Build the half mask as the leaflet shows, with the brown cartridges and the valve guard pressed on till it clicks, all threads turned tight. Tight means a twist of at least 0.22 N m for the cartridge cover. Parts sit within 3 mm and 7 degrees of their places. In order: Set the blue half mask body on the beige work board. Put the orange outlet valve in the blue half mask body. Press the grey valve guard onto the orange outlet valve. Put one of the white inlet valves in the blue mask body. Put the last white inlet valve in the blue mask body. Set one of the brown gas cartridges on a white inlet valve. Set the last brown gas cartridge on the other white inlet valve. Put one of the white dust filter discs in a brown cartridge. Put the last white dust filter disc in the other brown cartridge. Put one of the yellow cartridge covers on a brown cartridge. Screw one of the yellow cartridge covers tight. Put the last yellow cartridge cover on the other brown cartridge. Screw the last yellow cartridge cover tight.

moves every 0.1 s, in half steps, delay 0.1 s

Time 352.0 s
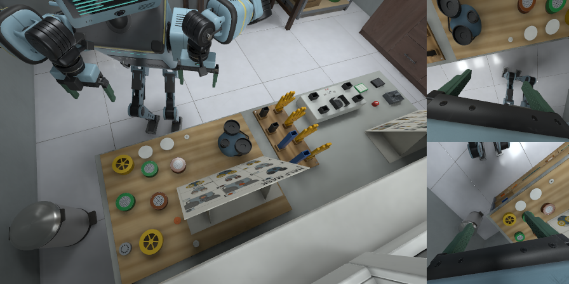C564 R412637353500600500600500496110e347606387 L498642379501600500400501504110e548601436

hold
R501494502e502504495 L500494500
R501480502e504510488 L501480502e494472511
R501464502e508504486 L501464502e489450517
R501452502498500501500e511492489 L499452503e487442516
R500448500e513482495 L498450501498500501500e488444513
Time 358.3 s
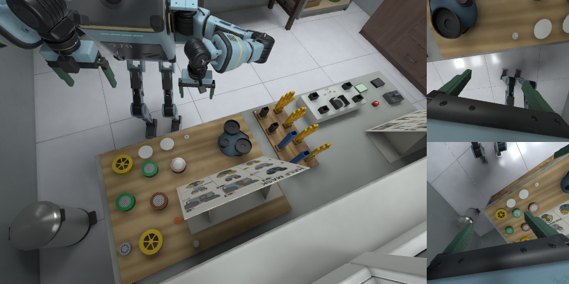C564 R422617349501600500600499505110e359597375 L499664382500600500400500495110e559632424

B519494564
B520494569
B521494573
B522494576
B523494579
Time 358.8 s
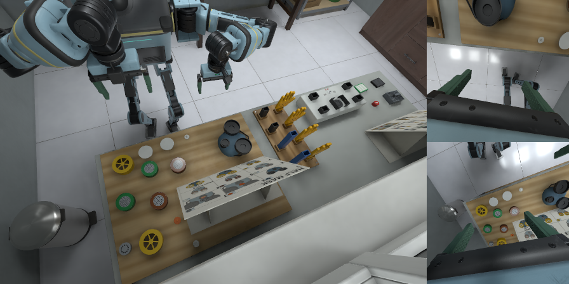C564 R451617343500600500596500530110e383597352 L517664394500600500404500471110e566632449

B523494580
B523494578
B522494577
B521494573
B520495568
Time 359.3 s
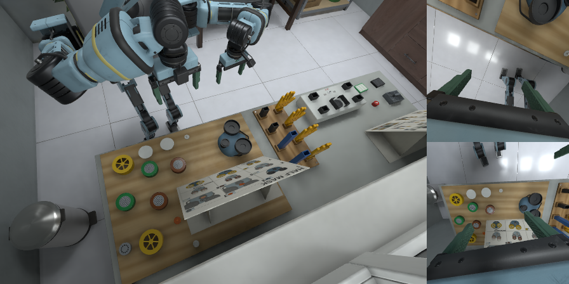C564 R487617346500600500582500557110e419597334 L534664414500600500417500444110e564632481

B518495562
B516495555
B514496547
B511497538
B508497530
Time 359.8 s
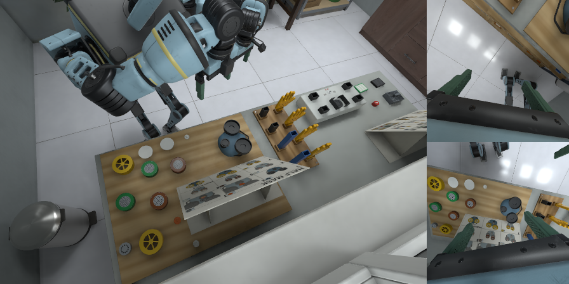C564 R512617355500600500567500574110e449597328 L543664432500600500432500426110e557632504

B505498520
B503499509
hold
hold
hold
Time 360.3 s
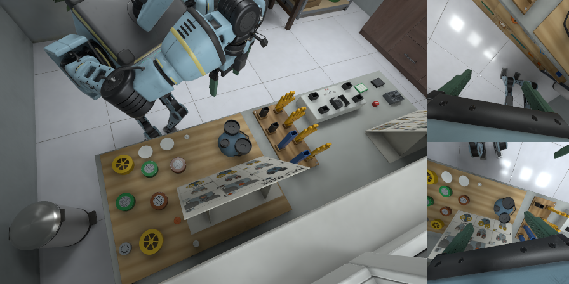C564 R519617358500600500562500578110e458597328 L545664437500600500437500422110e554632510

hold
hold
R506512498500512500460e495496498
R511528496500528500460e492490497
R520550492500550500460e490488497
R531570490500570500460e499504498
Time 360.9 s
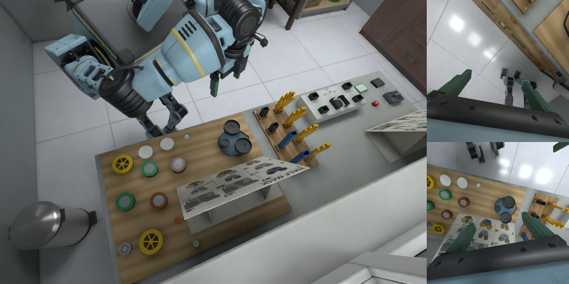C564 R520620358500600500570500571094e457596327 L545664437500600500437500422110e554632510

R536584488500580500473e512524497
R538586487500584500500
R538586487499586498500
R537586490499586498500
R537588490500586500500
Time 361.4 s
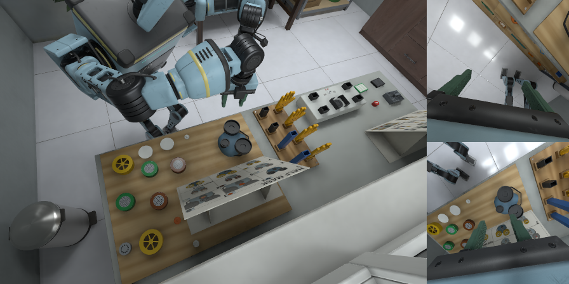C564 R529639355500600500599500513052e460602327 L545664437500600500437500422110e554632510

R536588488500586500500
R538586487499586498500
R536586488499586498500
R532584489499578498500
R527578492499564498500
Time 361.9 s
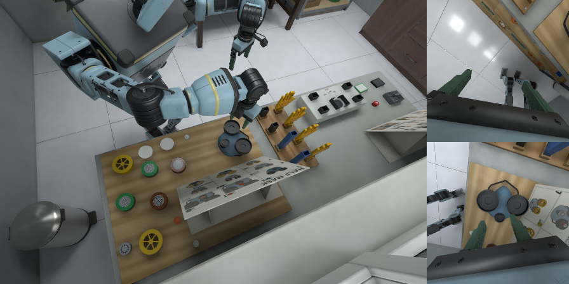C564 R540666351500600500571500430052e466613330 L545664437500600500437500422110e554632510

R517558495500538500500
R506538500500514500500
R500518500
hold
hold
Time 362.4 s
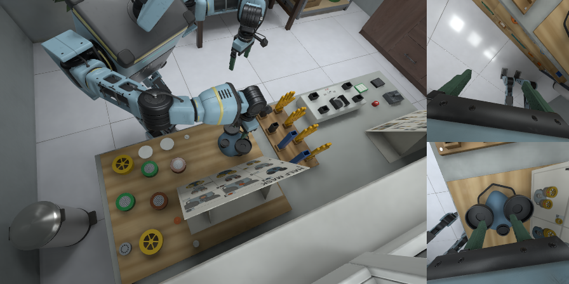C564 R544680350500600500545500411052e469621333 L545664437500600500437500422110e554632510

R500500500
R500502500
R499516498
R501530497
R501536497
R499536498500498500500
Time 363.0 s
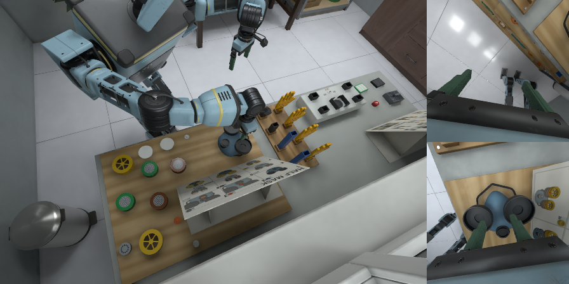C564 R544683350500600500545500411052e469623332 L545664437500600500437500422110e554632510

R500532500
R500526500500500500460
R500514500500500500460
R500504500500500500460
R500500500500500500490
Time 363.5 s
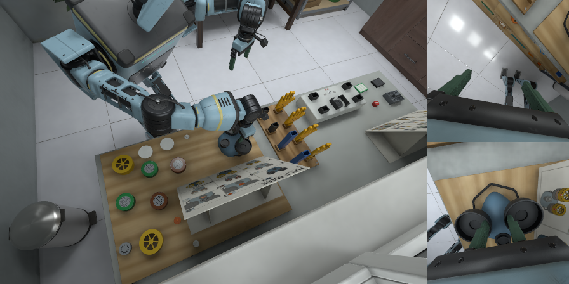C564 R544691349500600500546500411037e470627332 L545664437500600500437500422110e554632510

R500498500500500500490
R497484499500504500490
R492470497500512500500
R476470488500544500500
R458480480500578500500
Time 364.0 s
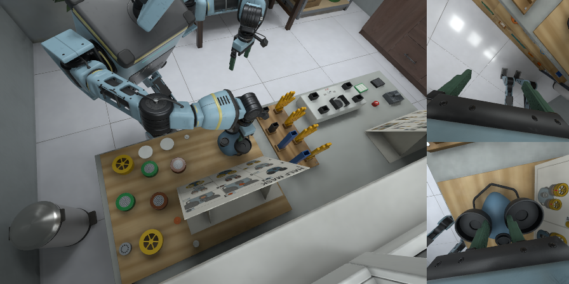C564 R543687349500600500538500408037e469625331 L545664437500600500437500422110e554632510

R447494474500596500500
R444502473500598500500
R444506473500600500500
R445504474501598502500e456478459
R446504476501598502500
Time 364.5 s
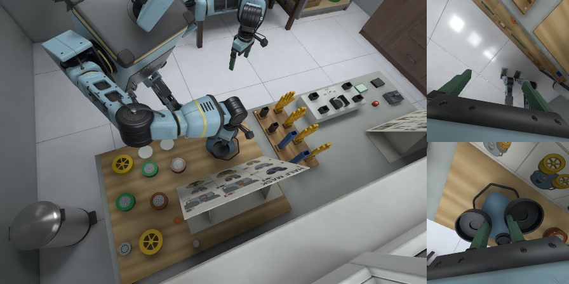C564 R530686343501600500460500409037e457620318 L545664437500600500437500422110e554632510

R450504477500592500500
R460504479500574500500
R473500487501548502500
R487500494501524502500
hold
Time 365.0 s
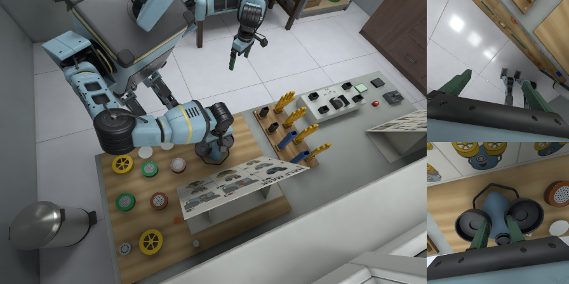C564 R517687337500600500408500461037e448616311 L545664437500600500437500422110e554632510

hold
hold
R500506500
R500514500
R500518500
R500516500
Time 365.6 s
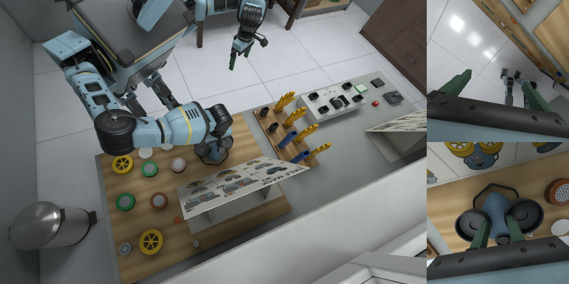C564 R517689337500600500407500462037e447617310 L545664437500600500437500422110e554632510

hold
hold
R500504500500500500517
hold
hold
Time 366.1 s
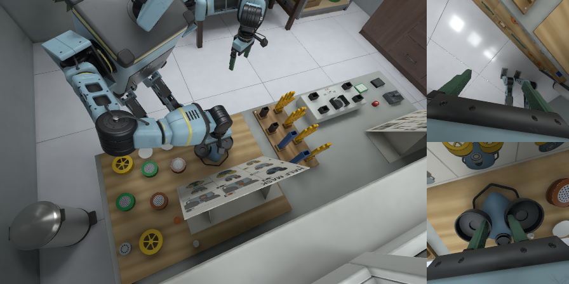C564 R517691337500600500407500462051e448618310 L545664437500600500437500422110e554632510

hold
R500496500
R500482500
R496468495500504500500
R478460476503514501500
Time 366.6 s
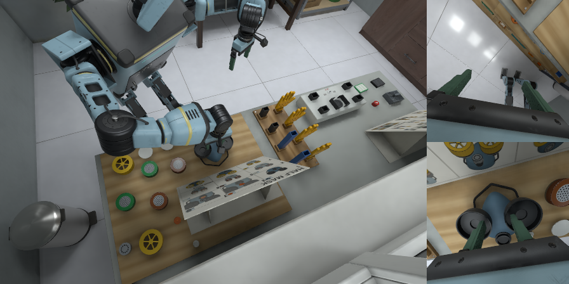C564 R517689337500600500407500463054e447617310 L545664437500600500437500422110e554632510

R458460459505524502500
R445482447507530502500
R439502438507534502471e432498464
R439514438508534503500
R439514438509536501500
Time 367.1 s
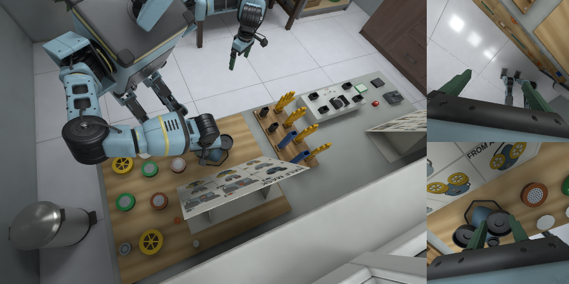C564 R504683324500600505401500488039e433614303 L545664437500600500437500422110e554632510

R437516439509536501500
R439514438509534501500
R440514440508534499500
R441514437506536500500
R440514435506536500500e430512491
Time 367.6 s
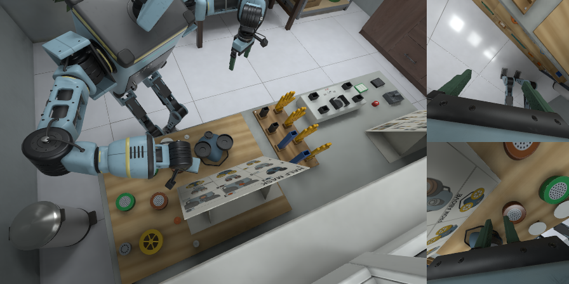C564 R487688307504599513402501522025e412618296 L545664437500600500437500422110e554632510

R441514437507534497500e427512494
R441514437507534497500e430514497
R442514435507536497500e432514501
R453514428507536497500e445516502
R467514421505534496500e468514502
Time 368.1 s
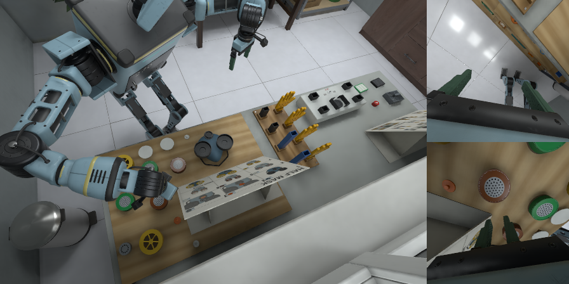C564 R471691289512598518415500553025e392622294 L545664437500600500437500422110e554632510

R498512413505528496500e506508500
R527508410503522497500
R556506418502514499500
R570502432500506500500
R560500455
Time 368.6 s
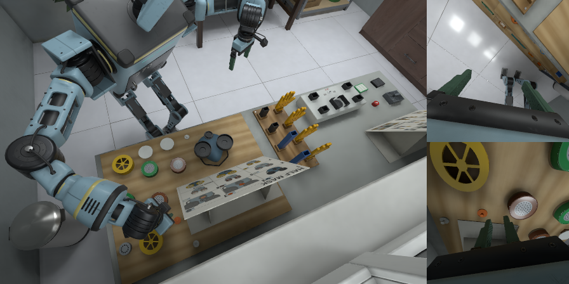C564 R476694266518596519428499570025e398625294 L545664437500600500437500422110e554632510

R541500473
R521500488
hold
hold
hold
R498512501
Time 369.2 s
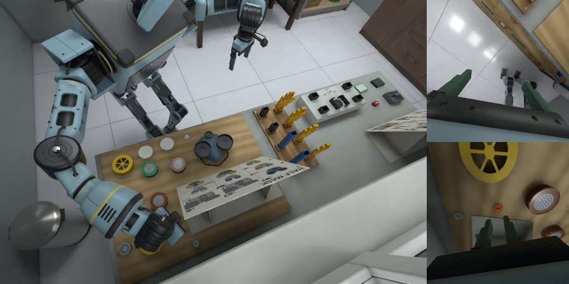C564 R483694261518597519428500570025e412627295 L545664437500600500437500422110e554632510

R498526501
R496538501
R497540503
R497534503
R498522501
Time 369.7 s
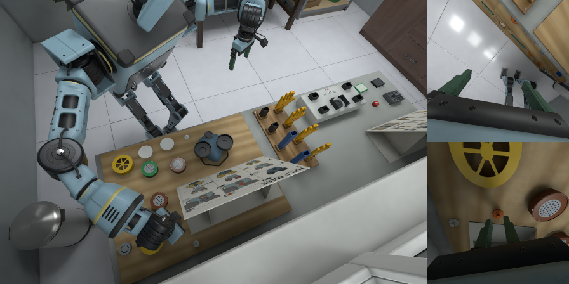C564 R483701261518597519428500570025e412631295 L545664437500600500437500422110e554632510

R500510500
hold
hold
R500500500500500500475
hold
hold
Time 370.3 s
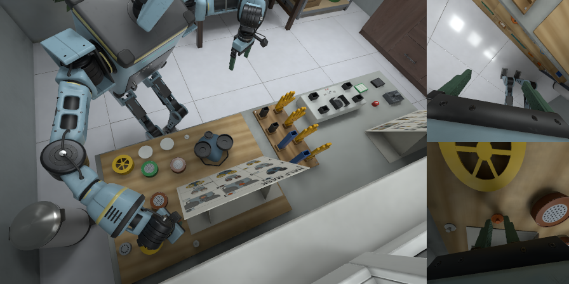C564 R482704262518597519428500570025e412632295 L545664437500600500437500422110e554632510

hold
R500498500
R500484500
R497466499
R481444490
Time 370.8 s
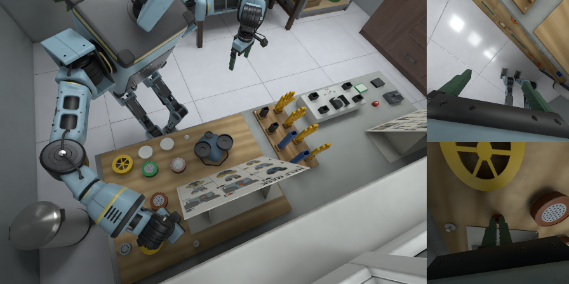C564 R482703262518597519428500570008e412631295 L545664437500600500437500422110e554632510

R461432489500498500500
R441446508500490500500e434468496
R431468538500480500500e418474498
R443486568503472501500
R462494588503466501500
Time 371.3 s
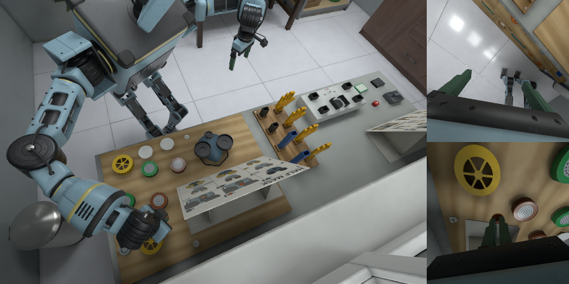C564 R471689264517597519423501564008e397624294 L545665437500600500437500422110e555632510

R482498597501464502500
R504492597500464500500
R528490594502464499500
R546488589503464501500
R556486588503464501500e559482498
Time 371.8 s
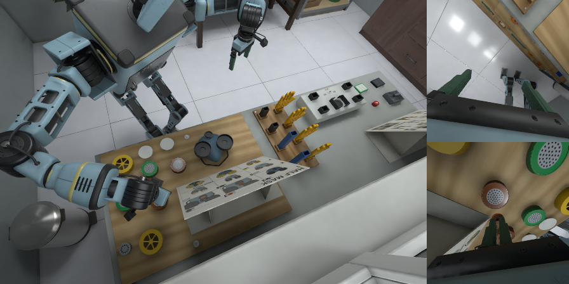C564 R468687289510597523407501536008e389623295 L545664437500600500437500422110e555632510

R557486585500464500500e565480500
R557484585500464500500e568484503
R558486587502464499500e576488507
R560486586502466499500e580488512
R559486584500466500500e584490517
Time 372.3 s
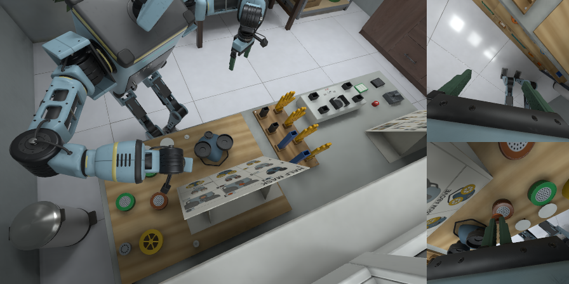C564 R484683312500597526400500502008e408619295 L545665437500600500437500422110e554632510

R558484582500466500500e582488522
R559484584500464500500e586488528
R558484582500464500500e584490534
R559486584502466499500e584492540
R556490581502466499500
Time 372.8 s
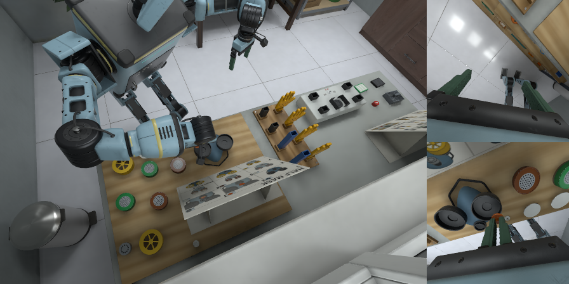C564 R501679336491597524405499468008e432615302 L545664437500600500437500422110e554632510

R551496575499468498500
R534512549499480498500
R515526522500492500500
R501520504
R500506500
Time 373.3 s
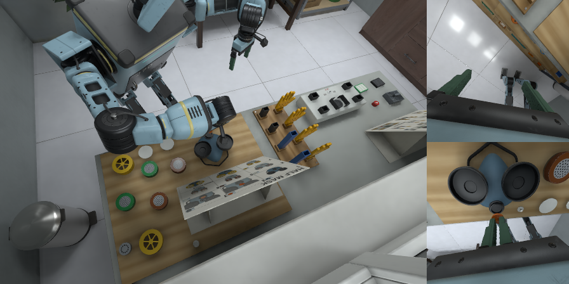C564 R512680351486597522415500448008e449617311 L545664437500600500437500422110e555632510

hold
hold
R500514500
R500528500
R498534501
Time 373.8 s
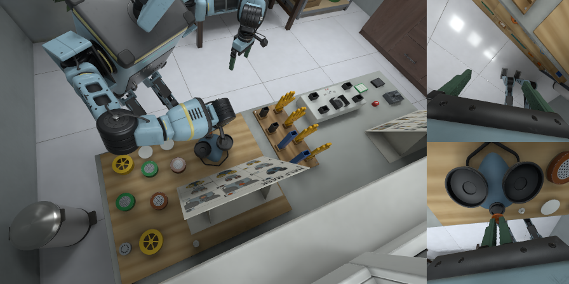C564 R512683351486597522415500448008e449618311 L545664437500600500437500422110e555632510

R498534501
R500528500
R500520500
R500510500
hold
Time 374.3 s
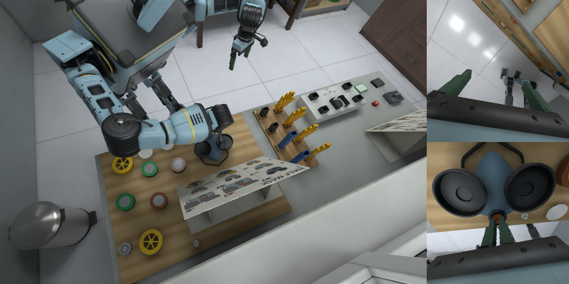C564 R512690352486597522415500448008e449622311 L545664437500600500437500422110e555632510

hold
R499504498500500500510
hold
R500502500
hold
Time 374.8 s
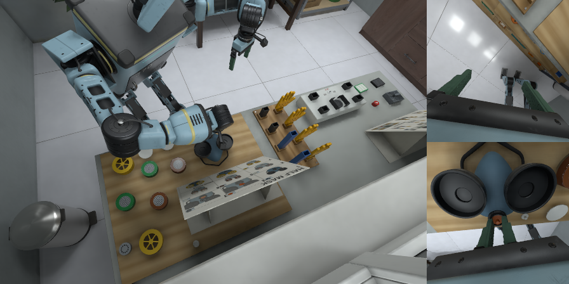C564 R511691351486597522415500448018e449622311 L545664437500600500437500422110e555632510

R500492500
R497478499
R475470491499498498500
R440478478497496497500
R415492469497496497500
R404502463497494499500
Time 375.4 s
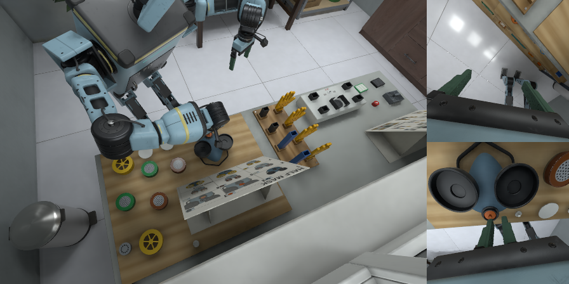C564 R505686349487597520415500447018e443619307 L545665437500600500437500422110e555632510

R408508457496494500540e414490463
R412508446495494498500
R421508434497494497500
R430510420495494498500
R445508410495494498500
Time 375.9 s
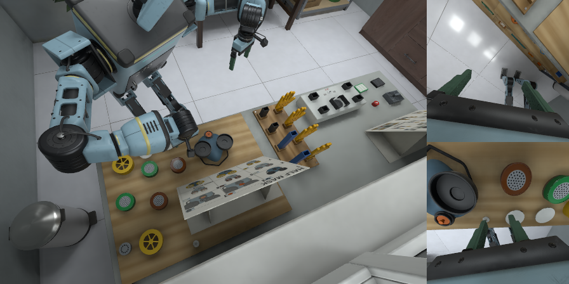C564 R481687336489598516418501443053e418618297 L545665437500600500437500422110e554632510

R455506408495494498500e425506491
R460506404495494498500e436506495
R462506403495494498500e441510497
R461508401497496497500e446512500
R461508401497496497500e451508502
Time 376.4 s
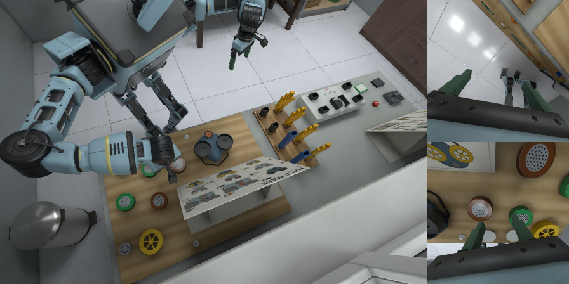C564 R467689310491599511422500438058e397621294 L545664437500600500437500422110e554632510

R462508403494494496500
R461506401494494496500
R461506401495494498500
R461506401495494498500
R462506403494496496500
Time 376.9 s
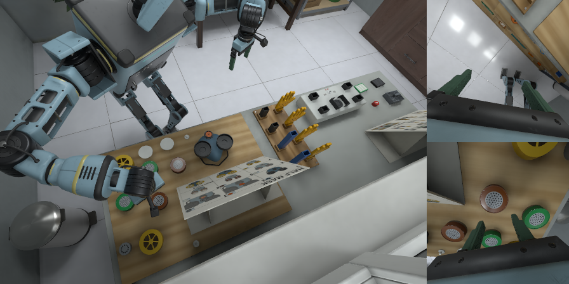C564 R456691283494600507425500434058e385624295 L545664437500600500437500422110e554632510

R462506403494496496500e486504501
R461508401494494496500e494502500
R461506401494494496500e502502499
R462506403494494496500
R463506407
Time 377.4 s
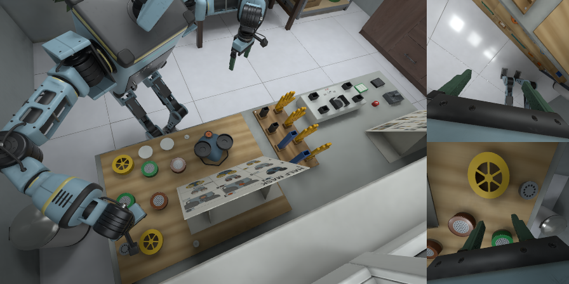C564 R445693256498600503428500430058e383625296 L545665437500600500437500422110e554632510

R469506420497496497500
R480504443497496497500
R489500468
R497500488
hold
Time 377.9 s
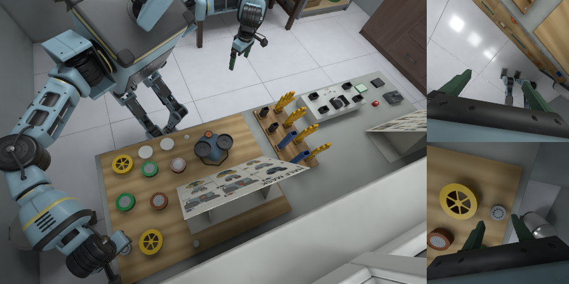C564 R437694238500600501431501428058e387627295 L545664437500600500437500422110e554632510

hold
R500510500
R501520497
R503530497
R502536499
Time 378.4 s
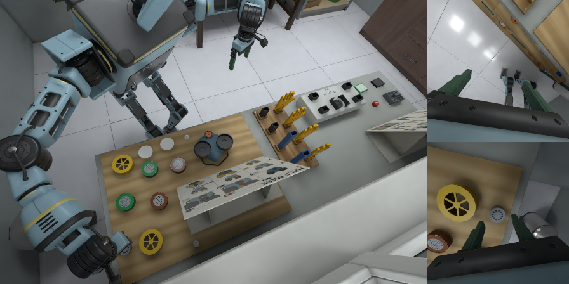C564 R438696238500600500431500428058e388628295 L545664437500600500437500422110e554632510

R502534499
R500526500
R500520500
R500518500
hold
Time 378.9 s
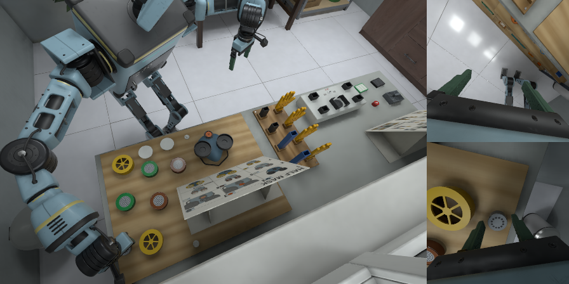C564 R438704237500600500431500428058e390631294 L545664437500600500437500422110e554632510

hold
R500500500500500500460
R500500500500500500460
R500500500500500500460
R500500500500500500460
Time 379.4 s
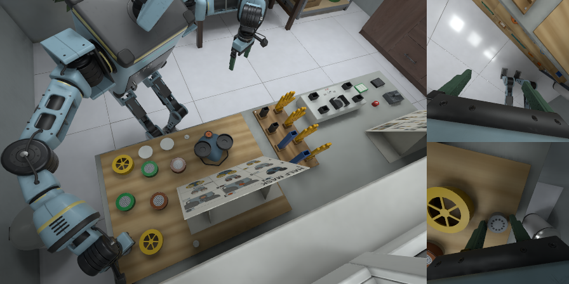C564 R438706237500600500431500428043e390632294 L545664437500600500437500422110e554632510

R500498500500500500490
R501484502500500500490
R503466507500500500490
R514450529500502500500e479474502
R526444554500504500500e470468505
